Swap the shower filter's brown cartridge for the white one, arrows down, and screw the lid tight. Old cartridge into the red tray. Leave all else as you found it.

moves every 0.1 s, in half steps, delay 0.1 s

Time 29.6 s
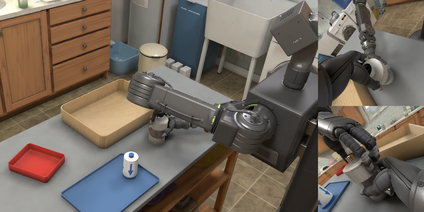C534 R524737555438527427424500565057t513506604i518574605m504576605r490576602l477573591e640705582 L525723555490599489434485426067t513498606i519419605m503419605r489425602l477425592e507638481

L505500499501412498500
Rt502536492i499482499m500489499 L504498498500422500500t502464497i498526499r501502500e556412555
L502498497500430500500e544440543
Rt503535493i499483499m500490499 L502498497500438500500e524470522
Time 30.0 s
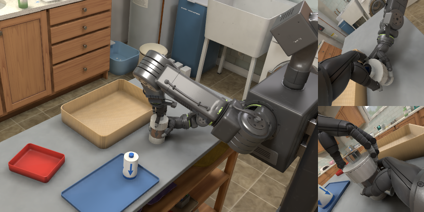C534 R525736555438527427424500564057t513505604i518574605m504576605r490576602l477573591e640705582 L525723555497599486480486403066t512498606i518420605m503419605r489425602l477424591e515623487

L504500498500442500500t503464497r501504500e497506498
Ri499482499 L504500498500444500500e476534481
Rt502536492 L503500499501440503500e463554468
L503500499501416503500e458584468
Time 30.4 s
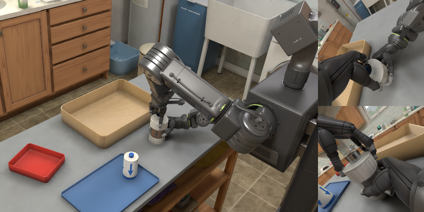C534 R525737555438527427424500564058t513505604i518574605m504576605r490576602l477573591e640705582 L525723555502599486510485402066t512498606i518419605m503419605r489425602l477424591e514624487

Rt503538492m500489499 L500500500499388502500e472584488
L500498500500364500500
Rt503539491i500481499 L500498500500354500500
L502498501499350502500e537526571
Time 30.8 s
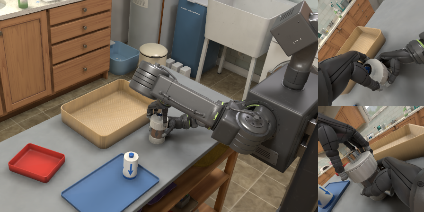C534 R524737555438527427424500565057t513505604i517574605m503576605r490576602l476573591e640705582 L525723556511599490570485430066t512498606i518419605m503419605r489425602l477424591e510637486

L502500501499350502500t504465497e554504586
L503500499497352501500e568484592
L503500499497352501500e577478590
L502500501497350501500i498526499r500503500e572490578
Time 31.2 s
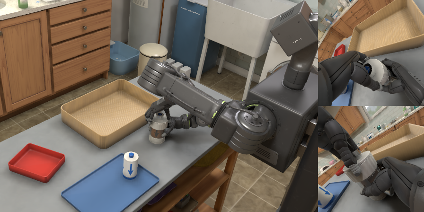C534 R525737555438527427424500565057t514505604i518574605m503576605r490576602l476573591e640705582 L525723556515599502599485509066t512498606i518419605m503419605r490425602l477424591e519636499

L502498501497352501500e568500569
L502498501500370500500e559500554
L502498501500394500500r501502500e548500540
L502498501500432500500
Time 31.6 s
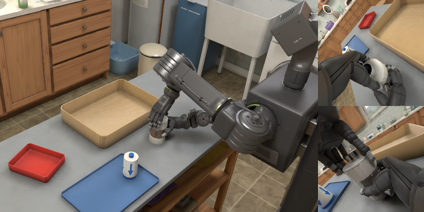C534 R525737555438527426424500564057t514505604i518575605m503576605r490576602l476573591e640705582 L525723556508599511561487578066t513498606i518419605m503419605r489426602l477424591e530635509

hold
L502500501501488498500
Rt501539490i499480498l501498501 L501500498
hold
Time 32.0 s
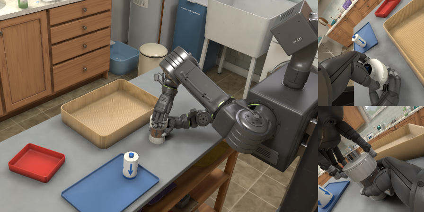C534 R525737555438527427424500565057t514506604i518575605m503576605r489576602l476573591e640704582 L525723557505599512543487590066t513498606i518419605m503419605r489425602l477424591e531635510

hold
Rt501538491 L501498498t501481501i499515501m501508500r501501500l500499500
L502498497t500498500i500501500m500501500r500501500l500499500
Rt501537492i500481499 L500496496t500501500i500499500m500499500r500499500
L500496496501504498500t500501500i500499500m500498500r500498500l500499500
L499494495501522498500t500501500i500498500m500498500r500497500l500498499
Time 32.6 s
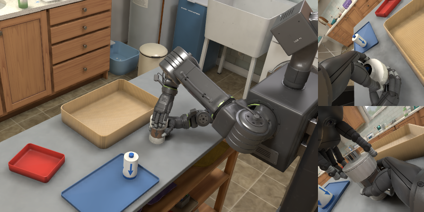C534 R525737555438527427424500565057t513505604i518574605m503576605r489576602l477573592e640704582 L525723557506599512542487590071t513501606i518417605m503418605r489425602l477424591e531635510

L497492493500548500500t500501500i500498500m500498500r500497500l500497499e479496480
L497486493500584500500t500505499i500494499m500493500r500491500l500492496e461496465
L497480498500616500500t500507498r500488500l499490495e457484455
L497476501503638499500t499507498l499493497e460464450
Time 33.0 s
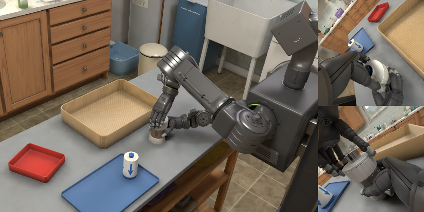C534 R525737555438527427424500565057t513505604i518574605m503576605r490576602l477573592e640705582 L524721556510599509569487571080t513505605i518412604m503413605r489417602l477419589e526633505

L498478503503646499500m501499500l499494497e462460447
L502484504500648500500e447484433
L505492503500648500500e428524417
L505496503500648500500e429534413
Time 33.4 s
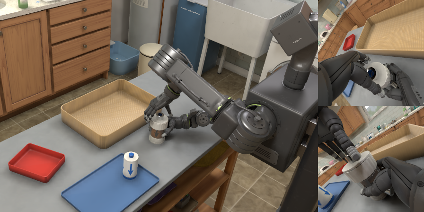C534 R525737555438527427424500565057t513505604i518574605m503576605r490576602l477573592e640705582 L524718557514599499599486496081t513510603i518411604m504410605r489410602l476412586e518630495

L503498502503648499500
L504498500503648499500e459506429
L508498498503646499500e466506436
L508498498503640499500e474512447
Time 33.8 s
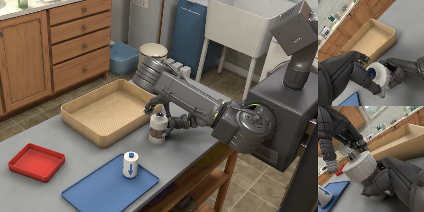C534 R524737555438528427424500565057t513505604i518574605m503576605r490576602l477573592e640705582 L525718557510599489568485428081t512510603i518411604m504410605r489410602l476412586e510632485

L507498497503632499500
L504498498503624499500e480540467
L503498499503620499500e478572471
L504500498502620497500
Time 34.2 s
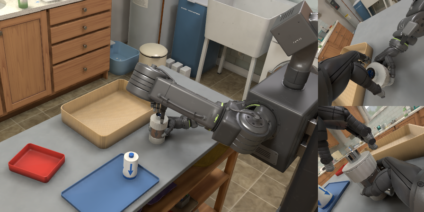C534 R524737555438528427424500565057t513505604i518574605m503576605r490576602l477573592e640705582 L526718556497599485488485402081t512510603i518411604m504410605r489410602l476412586e505637476

L503500495500630496500
L505502491500640496500
L503506490502646497500e520562552
L503512490502650497500e533538573
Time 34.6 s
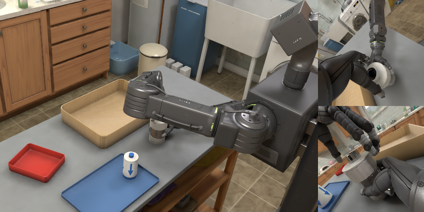C534 R524737555438528427424500565057t513505604i518574605m503576605r490576602l477573592e640705582 L526718556488599490423485438081t512511603i518411604m504410605r489410602l476412586e506651478

L501518491501650498500e545504592
L499520495499646497500e558482605
L498518496500626500500e559466600
L498514499500598500500e561458585
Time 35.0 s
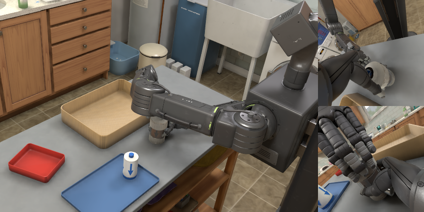C534 R524737555438528427424500565057t513505604i518574605m503576605r490576602l477573592e640705582 L526721555487599503402487517081t512511603i518411604m504410605r489410602l476412586e513650493

L497506498499560502500e544466559
hold
hold
hold
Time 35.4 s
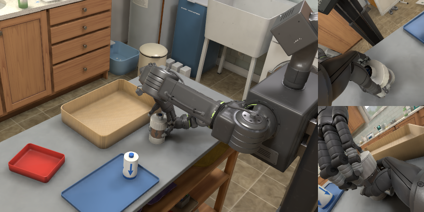C534 R525737555438527427424500565057t513505604i518574605m504576605r490576602l477573592e640705582 L525723555489599507414487550081t512511603i518411604m504410605r489410602l476412586e519646500

Rt502538491i499481498r501493501l499499500
Li500502501m500501500l500501500
L498500499t500494501i500510501m500506500r501506500l500504503
Rr500494500l500497501 L495498501t500489501i500515501m500512500r501511500l500508504e508500510
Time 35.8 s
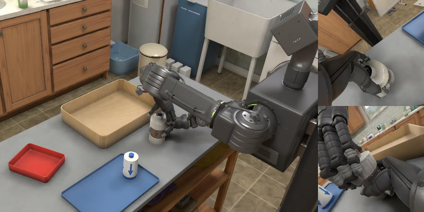C534 R525737555438528427424500565057t513505604i518574605m504576605r490576602l476574591e640705582 L525723555488599507414486550081t512509604i518414605m504412605r489412602l476414586e519646500

L495498501t500488501i500513500m500512500r500511500l500507504e509496508
Rt502537492i499482499 Lt500488500i500499500m500512500r500511500l500505503
Rt501536492l501499500 L498498499t500491501i500506501m499500500r500504500l500504502
Lt501476501i499516501m500504500
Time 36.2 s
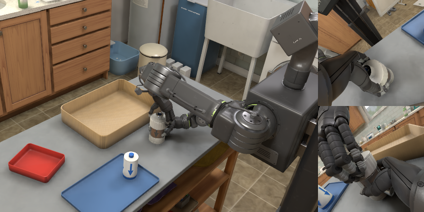C534 R524737555438528427424500565057t514505604i518575605m503576605r490576602l477573592e640705582 L524723556488599506414487550068t513500604i518420605m503420605r490425602l476421590e520645501

L499498497502488501500t502462496i499525499m500510500r500505500
L499500497502466501500t502460495i499526499m500512500e481512481
L502500497500430500500t502461493i499528498m500514499r500506500l501502501
L503500495500394500500e447516429
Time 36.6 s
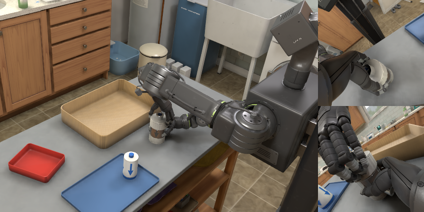C534 R525737555438527427424500565057t513506604i518575605m503576605r490576602l477574592e640705582 L524723556487599505409486540065t513497605i518420605m503419605r489424602l476423591e519645500

L500498496502368501500r501506500
L500498496502356501500
L502498497503350499500e458472419
L504498498503350499500
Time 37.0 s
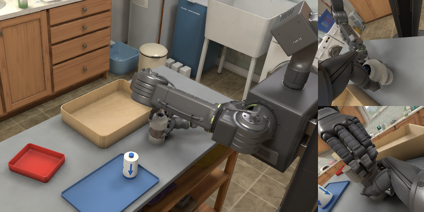C534 R524737555438528427424500565057t513506604i518575605m503576605r490577602l477574591e640705582 L525723555486599493410485458065t513497605i518420605m503419605r489425602l477425592e508644484

L504498498503366499500e491438464
L505498499502390497500
Rl500497501 L505498499501410498500
L505498499501422498500
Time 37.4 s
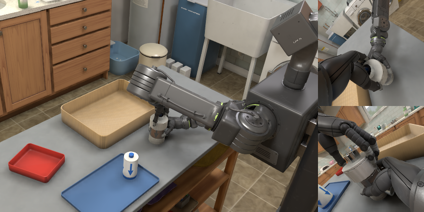C534 R524737555438528427424500564057t512505604i518575605m503576605r490577602l477574592e640704582 L525723555494599487458486410065t513498605i518420605m503420605r489425602l477425592e509632481

L505498496500430500500e556418555
Rt502537492l500498500 L505498496500436500500e542448539
L505498496500440500500e515484514
L505498496500442500500e485518486
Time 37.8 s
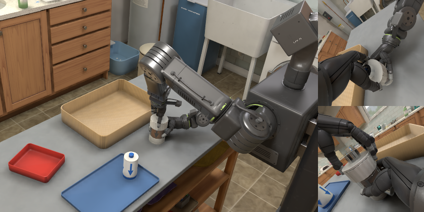C534 R525737555438527426423500564057t513505604i518574605m503576605r490576602l477573591e640705582 L526723555500599486496486401065t512498605i518420605m503419605r489425602l477425592e516621488

L504498498500444500500e468542472
L503498499500434500500e461562467
Rt503540490i499481498r501493500l500498501 L503498499500408500500e463586476
L503498499499378502500
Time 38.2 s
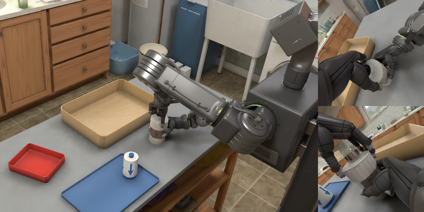C534 R525737555438527427424500564057t512505604i518574605m504575605r490576602l477573592e640705582 L526723555506599487533486407065t511497605i518420605m503419605r489424602l477425592e510630483

L500498500499360502500
Rl500499500 L502498501499352502500e527532560
Rt503540491 L503498502500350500500e538524572
L504498500499350502500e560494587
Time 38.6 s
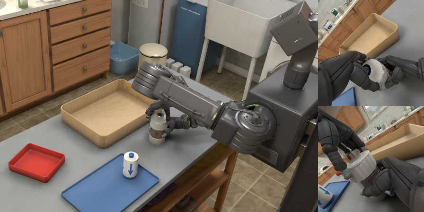C534 R525737555438528427424500565057t513505604i518574605m504575605r490576602l477573592e640705582 L526722556514599495591486462065t512498605i518420605m503419605r489424602l477425592e512638490

L503498499499350502500e572478590
L503498499497350501500e575480585
L503498499500350500500e566496570
L503498499500356500500e563500561
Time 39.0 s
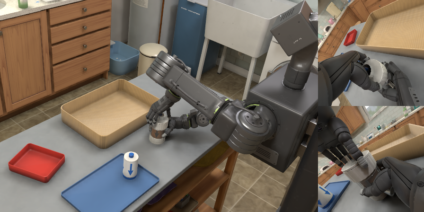C534 R525737555438528427424500565057t513505604i518574605m503575605r490576602l477573592e640705582 L525722556513599505592486536065t512498605i518420605m503419605r489424602l477425592e521635501

Rt503539491i499482498r500494501l500498500 L503498499500376500500e556500550
L502498501500406500500e545502538
L503498502501444498500
L503498499501472498500
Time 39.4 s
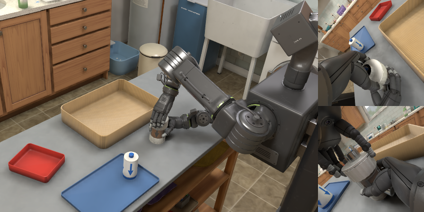C534 R525737555438527427424500565057t513505604i517574605m503575605r490576603l476573591e640705582 L525722557505599512546487588065t513498605i518420605m503419605r489424602l477425592e531634510

L503498499501490498500
Rt503537492i500483499r500495500 Lm502514499
hold
Lt501465495i498525499m501512500
L504498498t500484500i499511501m500506500r500503500
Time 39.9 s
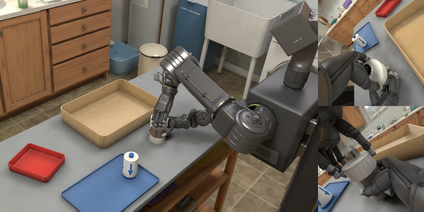C534 R525737555438528427424500565057t513505604i518574605m503575605r489576603l476573591e640705582 L525722557505599512542487590066t513498605i518420605m504419605r490424602l477425592e531635510

Lt500501500i500499500m499500500r500499500
L503496495m499499500l500499500
L501496494t500501500i500499500m500499500r500498500l500498499
Rt502538492i499482499 L501494494501516498500t500501500i500499500m500498500r500498500l500497499
L500494493500538500500t500503500i500497500m500496500r500496500l500496498e485496486
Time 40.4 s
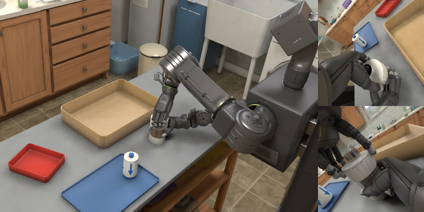C534 R525737555438527427424500565057t513505604i518574605m503575605r489576603l476573591e640705582 L525722557506599512544486589071t513501605i518417605m503417605r489422602l478424591e531634510

L499488495500574500500t500510498i499495500m500493500r500490500l499488494e466498471
Rt502539491 L497482498500608500500i499495500e456490460
L495478501500632500500t500506499i500497499m500497500r500493500e460474455
L496476502500644500500r500496500e464456448
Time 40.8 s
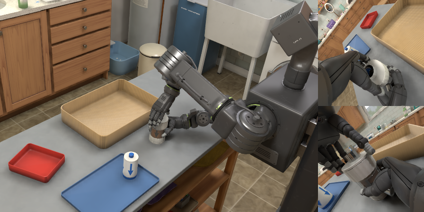C534 R525737555438527427424500565057t513505604i517574605m503575605r489576603l476573591e640705582 L525719556512599507584486553081t513510603i518413605m503410605r489412602l477415588e525631504

L501482503500648500500e454472440
L505488503500648500500i500497499e430514418
L505494503501648498500e425532411
L503498502503648499500
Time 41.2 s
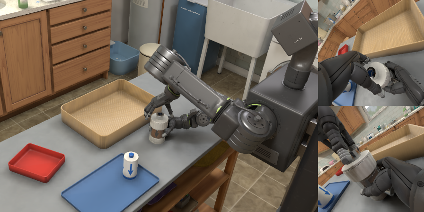C534 R525737555438527427424500565057t513505604i517574605m503575605r489576602l476573591e640705582 L525717557514599496597486480081t513510603i518413605m503410605r489410602l477415587e519628496

L504498500503648499500
L507498500503648499500
L508498498503642499500e469514442
L507498497503634499500
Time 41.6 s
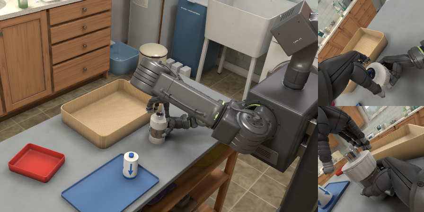C534 R525737555438527427424500565057t513505604i517574605m503575605r489576602l476573591e640705582 L526717557505599486538485409081t513510603i518412605m503410605r489410602l477415587e508632481

L505498499503626499500e480532467
L503498499503620499500e478566471
L503500499502618497500
L503500495502626497500
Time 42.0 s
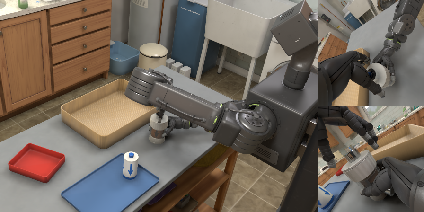C534 R525737555438528427424499565057t513505604i517574605m503575605r489576602l476573591e640704582 L526717557494599486468485407081t513510603i518412605m503410605r489410602l477415587e505640475

L505500491500636496500
L503504490501646498500e516566543
L503510490499650497500e531546570
L502518492499650497500e543518588
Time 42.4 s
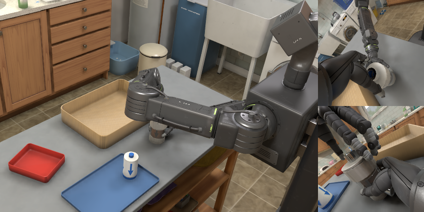C534 R524737555438528427424500565057t513505604i517574605m503575605r489576602l476573591e640705582 L526718556487599492415485450081t513510603i518412605m503410605r489410602l477415587e505650477

L500522493499648497500e554492605
L499520495499632497500e559474600
L498514496498610499500e564456592
L497508498500572500500e550458568
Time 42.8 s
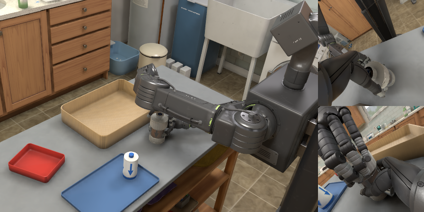C534 R524737555438527427424500565057t513505604i517574605m503575605r489576602l476573591e640705582 L526721555487599504405487529081t513510603i518412605m503410605r489410602l477415587e513651492

hold
L498498499501514503500
hold
L499498497
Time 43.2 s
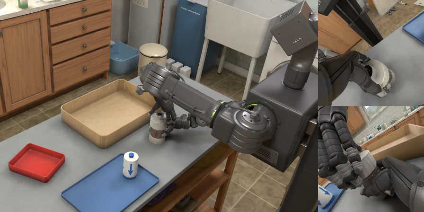C534 R525737555438527427424499565057t513505604i517574605m503575605r489576602l476573591e640705582 L526722556488599507415486550081t513510603i518412605m503410605r489410602l477415587e519645500

hold
L499500497t500496501i500504501m500505500r500505500l500505502
L494500499t500491501i500510501m500510500r500510500l500509504
L491500499t500489501i500511500m500512500r500511500l500510504e507502511
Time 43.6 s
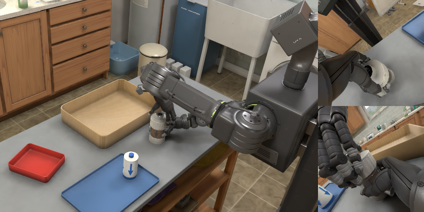C534 R525737555438527427424500565057t513505604i517574605m503575605r489576602l476573591e640705582 L525722556488599507415486550077t513506604i518417606m503415605r489415603l478421590e519645500

Rt502538491l501498501 Lt500488500i500508499m500512500r500511500
Lt500490501i500502501m500501500r500503500l499496498
Lt501475501i499510503m500504500
L499498497500492500500t502461496i499521502m500510500
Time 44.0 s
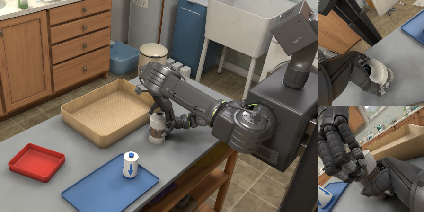C534 R525737555438527427424500565057t513505604i517574605m503576605r489576602l477573592e640705582 L524722556488599507415486550068t513499605i518418606m503418605r489423603l477425592e520645501

L501498498500472500500t502462495i499524501m500513499e486512485
L502500497500442500500t502463494i499526500m501515499r500501500l499498499
L503500495500404500500e452514436
L503498495500376500500i499525500
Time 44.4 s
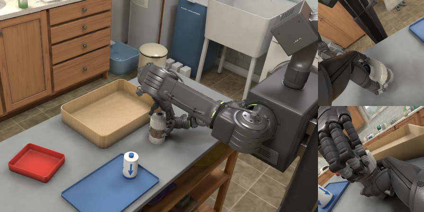C534 R525737555438527427424499565057t513505604i517574605m503576605r489577602l477574592e640705582 L524722556486599503404486524066t513497605i518419606m503419605r489422602l477425592e515646496

L503498495501358498500t503462494m500515499e444498410
L505498496503352499500
L504498498503350499500e468460429
L505498499503360499500r500505500
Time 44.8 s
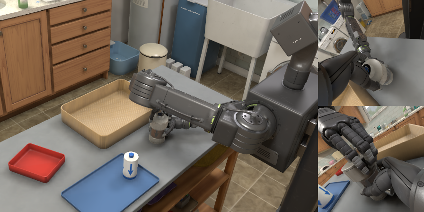C534 R524737555438528427424499565057t512506604i517574605m503576605r489577602l477574592e640705582 L525722555487599491418485445066t513497605i518419606m503419605r489422602l477425592e507642482

L505498499504384498500
L507498500504406498500
L507498500501422498500
L505498499500428500500e556416555
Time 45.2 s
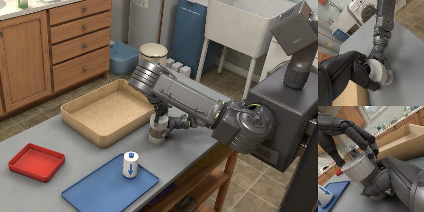C534 R524737555438528427424499565057t512505604i517574605m503576605r489577602l477574592e640704582 L526722555495599487465486407066t512497605i517419606m503419605r489424602l477425592e511628483

L504498498500434500500e547440542
L505498496500440500500e526470523
L507498497500444500500e497504498
L504498498500444500500e475532480
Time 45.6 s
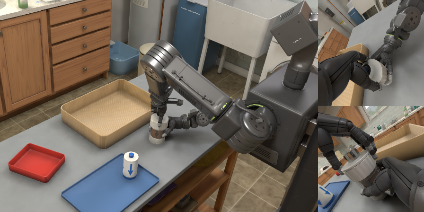C534 R525737555438527427423500564057t512505604i518574605m504576605r489577602l477574592e640705582 L526722555501599485500485401066t512497605i517419606m503419605r489424602l477424591e516621488

L503498499502442501500r501505500e463552468
L502500501502418501500e458582468
Rt504538492 L502498501499390502500e471588490
L502498501500366500500
